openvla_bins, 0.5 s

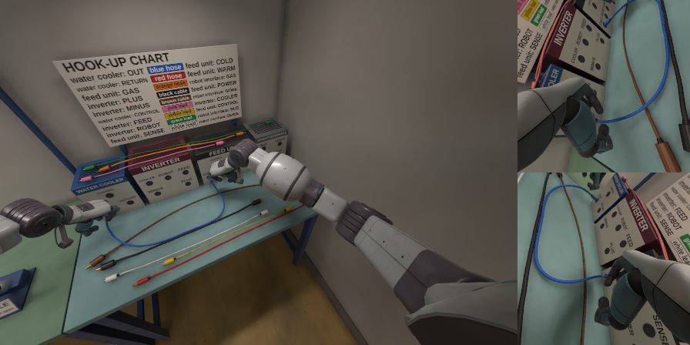R -157 37 886, 6 46 88, -99 -11 13, 15, tips 24 34 133, 26 83 135, 9 55 93. L -611 202 729, -36 62 70, -42 56 -71, 14, tips 24 -34 133, 26 -83 136, 9 -54 93. Base. Camera 736, 0 -72 -69

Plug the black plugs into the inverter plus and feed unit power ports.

175 142 116 131 173 182 32 128 128 128 128 128 128 128 128 128 150 155 102 141 79 75 30 128 128 128 128 128 128 128 128 128 128 128 128
